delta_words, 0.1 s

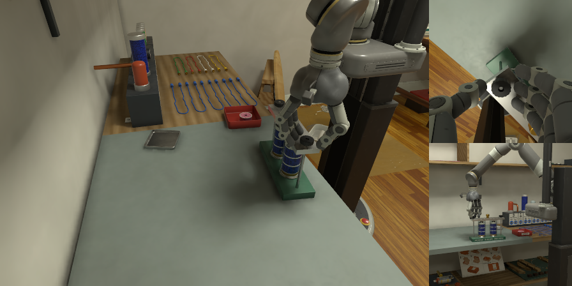R 220 357 549, 0 100 0, -82 -1 57, 43, tips 0 -34 176, 30 31 178, 0 32 178, -30 31 178. Base. Camera 548, -1 56 83, 100 1 0

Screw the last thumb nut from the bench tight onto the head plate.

R up 1 away 1 ccw 27 tipright 1 close 1t500500500i500501500m500500500r500500499 B500500500
